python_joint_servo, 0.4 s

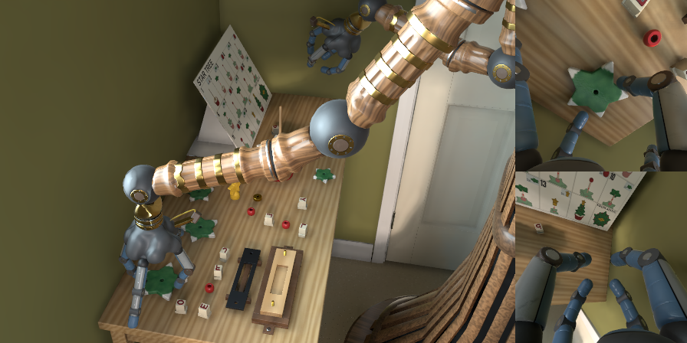R joints 20 -11 -1 113 0 -63 89, 597 -416 223, 59 -20 -78, -31 -95 1, 51, tips 0 -35 179, 35 0 179, 0 35 179, -35 0 179. L joints 17 26 5 48 -2 -74 -10, 665 453 30, 0 0 -100, -98 -19 0, 75, tips 0 47 179, 145 0 159, 0 -47 179, -144 0 159. Torso joints 671. Base. Camera 68 1177 1034, 34 -72 -60, -91 -42 0
right.servo_j([0.342, -0.196, -0.010, 1.968, 0.003, -1.093, 1.554])
right.gripper.move(0.051)
right.move_thumb(0.000, -0.035, 0.179)
right.move_index(0.035, 0.000, 0.179)
right.move_middle(0.000, 0.035, 0.179)
right.move_ring(-0.035, 0.000, 0.179)
left.servo_j([0.300, 0.455, 0.093, 0.846, -0.042, -1.299, -0.178])
left.gripper.move(0.075)
left.move_thumb(0.000, 0.047, 0.179)
left.move_index(0.145, 0.000, 0.159)
left.move_middle(0.000, -0.047, 0.179)
left.move_ring(-0.144, 0.000, 0.159)
torso.move(0.671)
base.move(0.000, 0.000, 0.000)

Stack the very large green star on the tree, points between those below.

right.move_thumb(0.000, -0.036, 0.179)
right.move_index(0.035, 0.000, 0.178)
right.move_middle(0.000, 0.036, 0.179)
left.servo_j([0.304, 0.472, 0.093, 0.783, -0.044, -1.251, -0.179])
left.gripper.move(0.074)
left.move_index(0.146, 0.000, 0.158)
left.move_ring(-0.146, 0.000, 0.158)
